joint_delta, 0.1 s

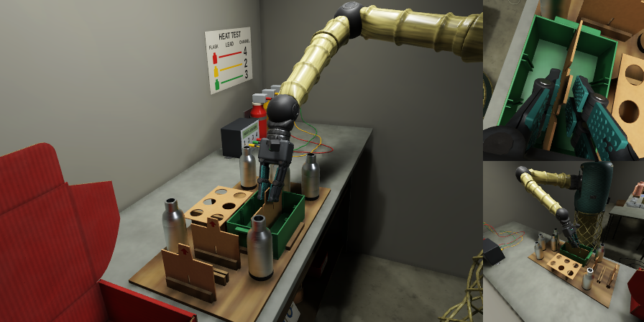R joints 106 47 54 111 98 35 -10, 733 -128 121, 20 45 -87, 91 -42 -1, 18. Torso joints 702. Camera 736 672 555, 7 -92 -39, -100 -5 -6

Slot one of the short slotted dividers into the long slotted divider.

hold
